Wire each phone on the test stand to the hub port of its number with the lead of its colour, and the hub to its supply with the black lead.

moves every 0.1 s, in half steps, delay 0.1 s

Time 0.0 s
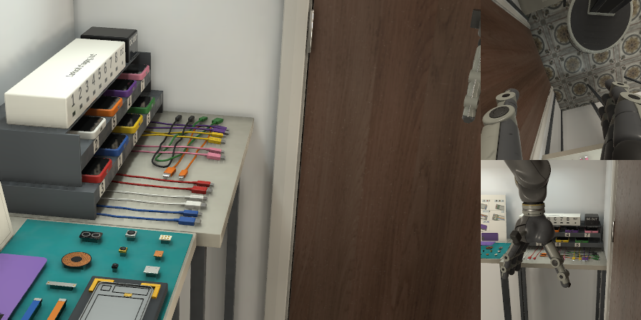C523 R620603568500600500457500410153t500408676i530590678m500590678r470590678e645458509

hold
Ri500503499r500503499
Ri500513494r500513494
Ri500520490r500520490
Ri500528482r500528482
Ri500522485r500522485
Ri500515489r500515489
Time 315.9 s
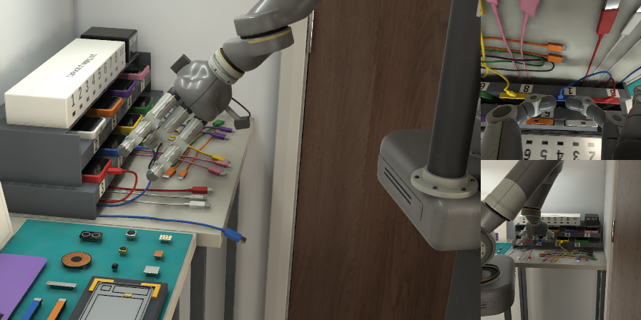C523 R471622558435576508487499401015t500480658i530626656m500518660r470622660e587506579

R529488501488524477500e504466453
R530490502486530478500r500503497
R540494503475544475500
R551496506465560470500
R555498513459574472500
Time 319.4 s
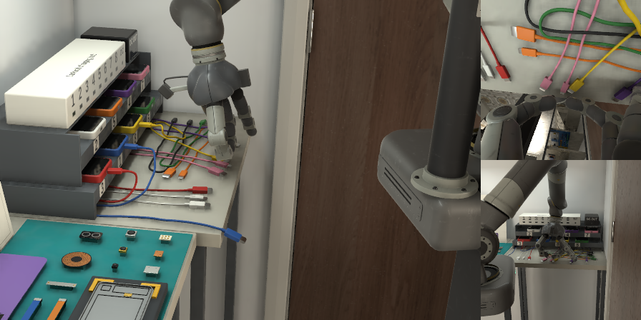C523 R504636571523596486513511599014t500480658i530625657m500518660r470625657e569513576

R508500483i500500499
R504486495
R499474506
R494472525i500501500
R491478539i500500501
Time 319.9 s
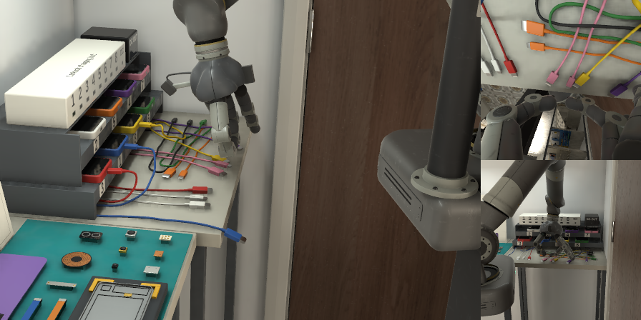C523 R504632571522596486513511599014t500480658i530625656m500518660r470625657e571511576

R491486546
R492490543i500499501
R492494536
R495496527
R497498514
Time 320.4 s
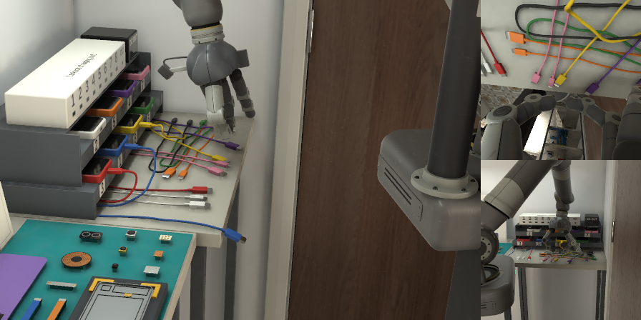C523 R502629581523596485513512598014t500480658i530623658m500518660r470625657e571513578

hold
Ri500502498
hold
hold
R502504518
R502512537
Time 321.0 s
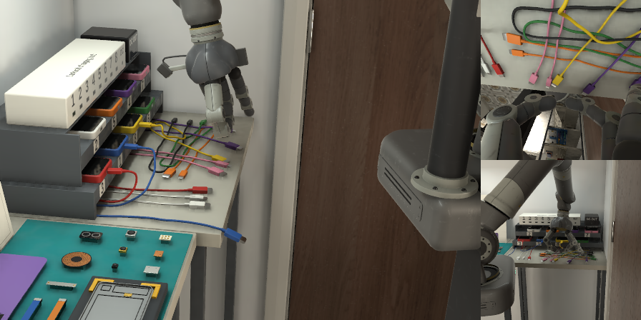C523 R502630583523596486513511599014t500480658i530623659m500518660r470625657e570514579

R501518539
R501522532
R502522518
R501520506e499512513
R500512500
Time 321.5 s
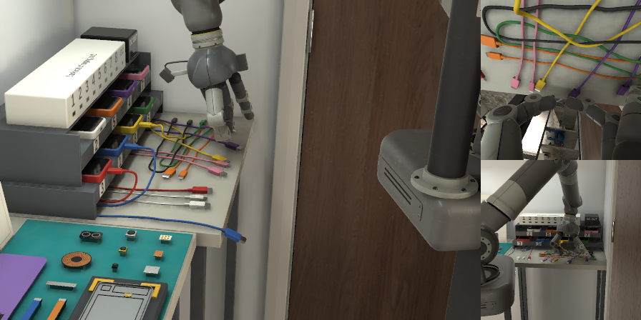C523 R502635590523596485513512598014t500480658i530623659m500518660r470625657e569518583

R499504498i500502498
R495500492i500502498
R490498485
R495498477i500503497
R502500473
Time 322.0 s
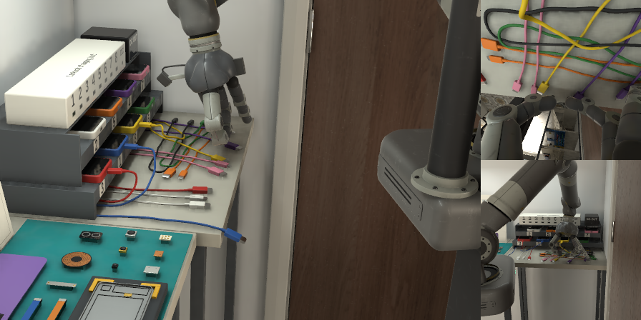C523 R500636587523596486513512598014t500480658i530623659m500518660r470625657e568518582

R510502470
R516502469
R518502472i500504496
R518502477
R515502483
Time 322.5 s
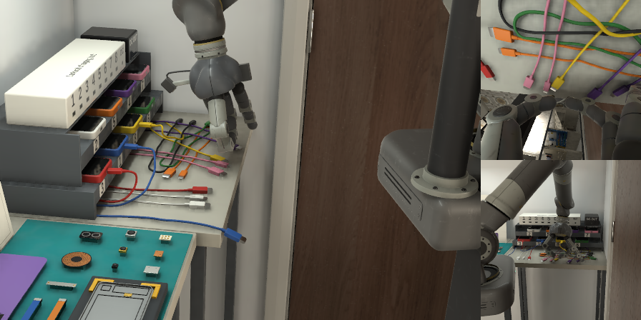C523 R504636580523596486513511599014t500480658i530623658m500518660r470625657e570514579

R511500488
R504486495i500504496
R496474505i500505495
R487470520i500504496
R481474533i500502498
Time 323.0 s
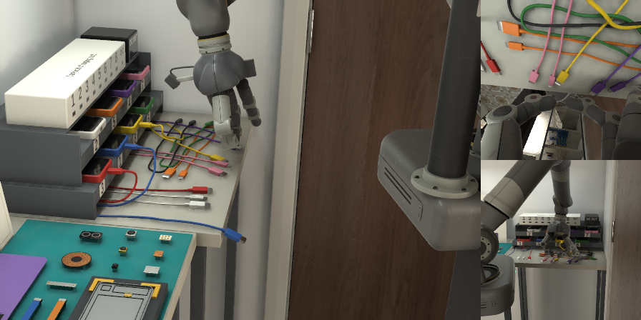C523 R504632580522596486513511599014t500480658i530625657m500518660r470625657e572512578

R478482540
R478488540e492520517
R481490533
R487492525
R493496511
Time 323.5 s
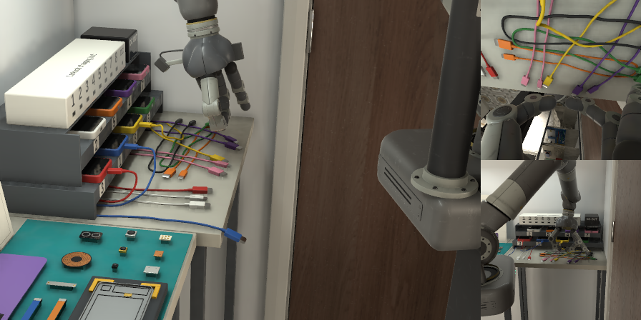C523 R499628589523596485513512598014t500480658i530624658m500518660r470625657e569516581

hold
hold
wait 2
R492516491
R483534485
R488538489
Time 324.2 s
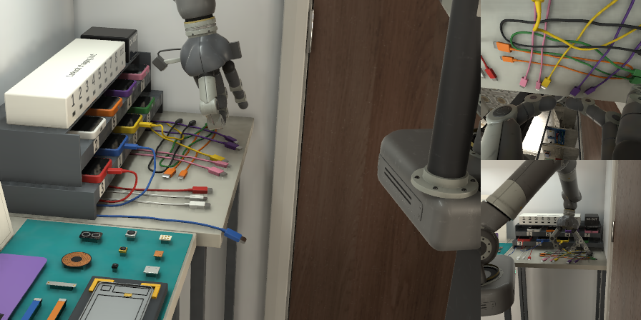C523 R497630588523596486513512598014t500480658i530624658m500518660r470625657e567519581

R495530496
R502514499
R503504501
R508500505
R515500509
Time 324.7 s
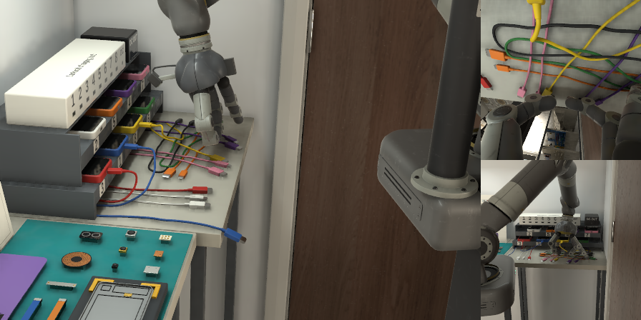C523 R497636588523596486513512598014t500480658i530624658m500518660r470625657e566520582

R520500513
R525500517
R527500521i500503497
R529502524i500504496
R529502527
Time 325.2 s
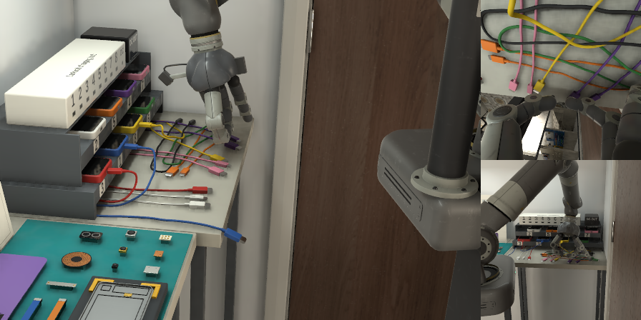C523 R503636592523596486512511599014t500480658i530623658m500518660r470625657e570518583

R529502527i500505495
R528504525i500505494
R525504522i500505494
R514502500i500505494
R505502478i500506493e507496500
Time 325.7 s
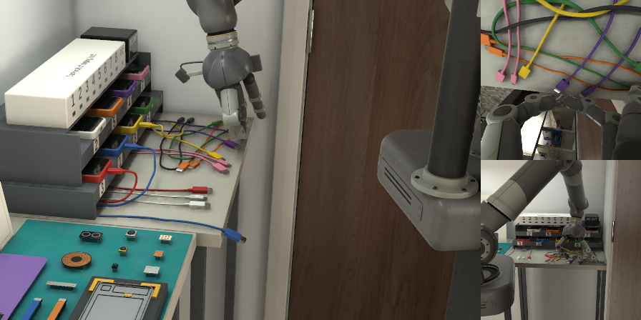C523 R509636598523596486512511599014t500480658i530624658m500518660r470625657e574516584

R499500465i500506493
R498500463i500505493
R500500467i500505493
R502500473i500506492
R502500477i500507491
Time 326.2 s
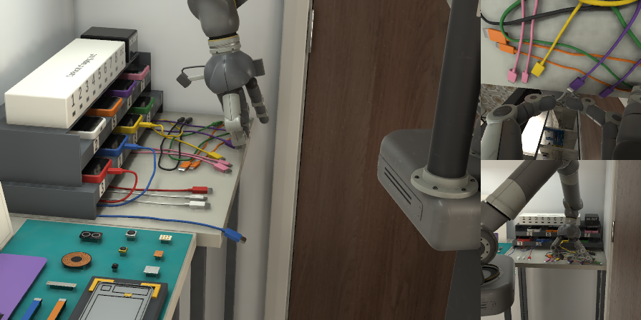C523 R510636590523596486513511599014t500480658i530627655m500518660r470625657e574514582

R501498483i500507491
R500486493i500506491
R497474502i500500499
R484470508i500498502
R468474509i500498502
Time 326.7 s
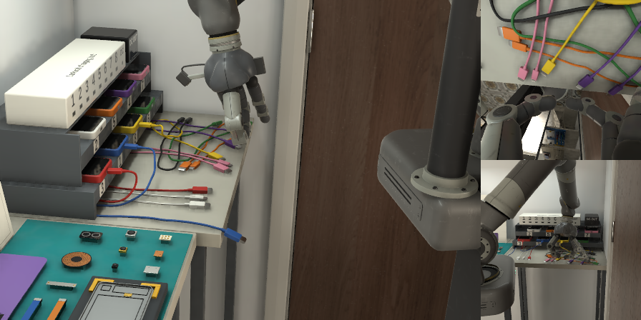C523 R509633587523596486513512598014t500480658i530628654m500518660r470625657e575513580

R453482508
R448486507i500501499
R452486506
R459488507
R468490506
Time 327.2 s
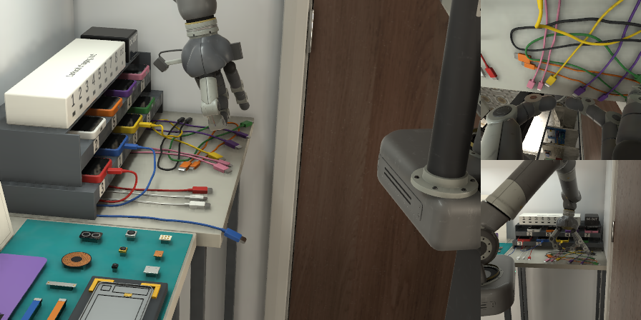C523 R497628589523596485513512598014t500480658i530624658m500518660r470625657e567517580

R476494503e487514506
R487498501
hold
hold
hold
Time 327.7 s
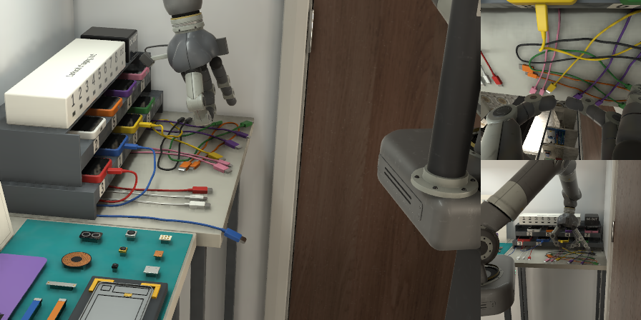C523 R492627590523596486513512598014t500480658i530624658m500518660r470625657e565519581

hold
R500500477
R499504453
R496506434
R496506422
R498508414
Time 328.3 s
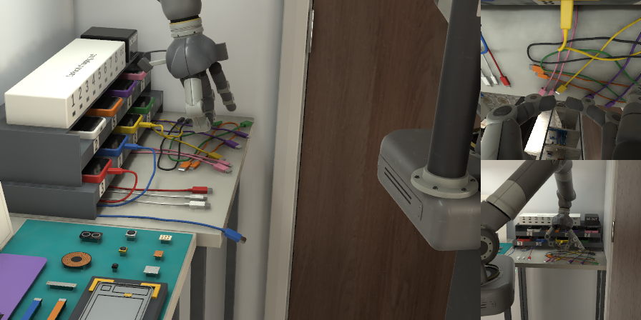C523 R492628579523596486513512598014t500480658i530624658m500518660r470625657e564517577

R499508411e494488480
R498508409e493492481
R498508409e489492479
R498508409
R499508416
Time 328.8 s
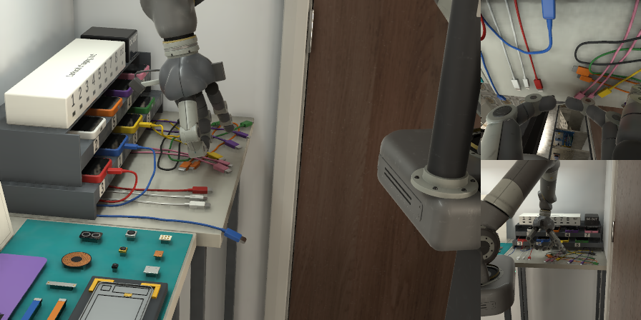C523 R492630554523596486513511599014t500480658i530624658m500518660r470625657e561514570

R498510428
R498514444
R500520469
R501522490
R500514500
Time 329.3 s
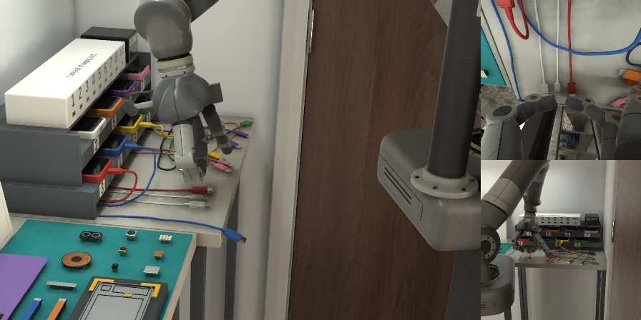C523 R491635539523596486513511599014t500480658i530624658m500518660r470625657e557515567

R502504499
R505502492i500501499
R507502489
R510500482i500499501
R513500475i500499501
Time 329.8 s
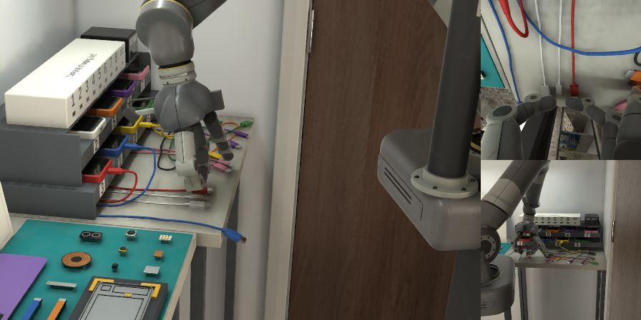C523 R492636537523596486513511599014t500480658i530625657m500518660r470625657e557514566

R515500472e504496500
R515500472i500499501
R516500473i500501499
R518498472
R520500471i500501499
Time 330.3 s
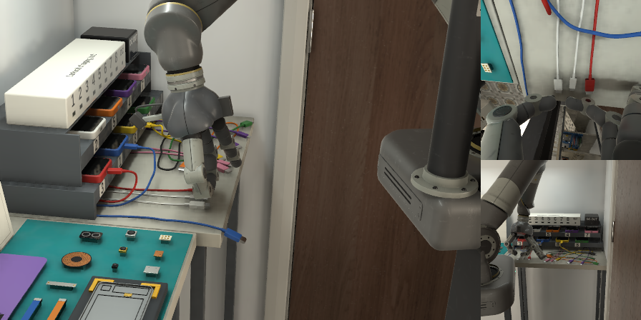C523 R497636530523596486513511599014t500480658i530624658m500518660r470625657e558512564

R519500474
R517498478
R514498482i500502498
R514500484
R509498487
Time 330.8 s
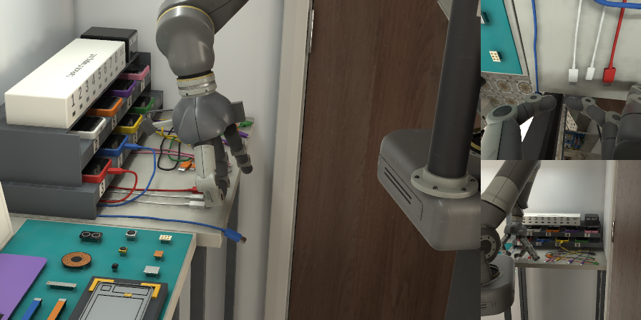C523 R502636523523596486513512599014t500480658i530623658m500518660r470625657e560509562

R502486496
R496474505
R483472515
R470476524
R463484528
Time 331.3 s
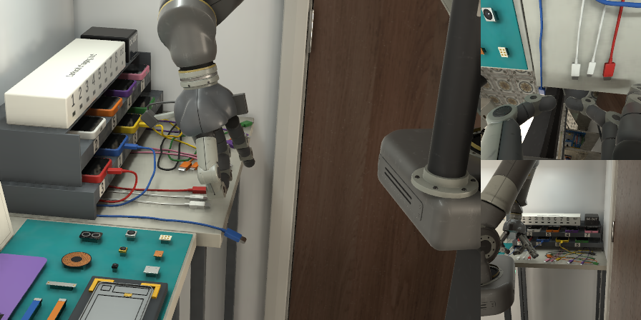C523 R500631525522596486513512598014t500480658i530623659m500518660r470625657e561508561

R464490525
R472492520
R479494516e492512510
R489496509
hold
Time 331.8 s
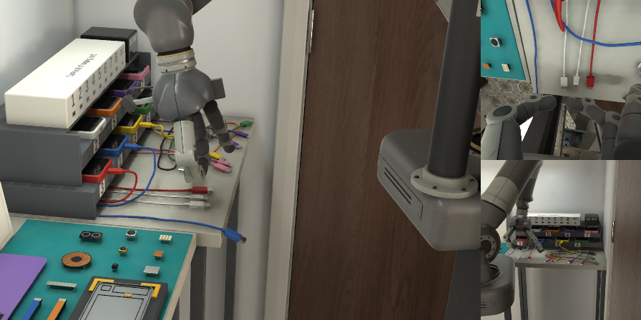C523 R492628530523596485513512598014t500480658i530623659m500518660r470625657e558512563

R500500500
hold
hold
hold
R512508516
R524518530
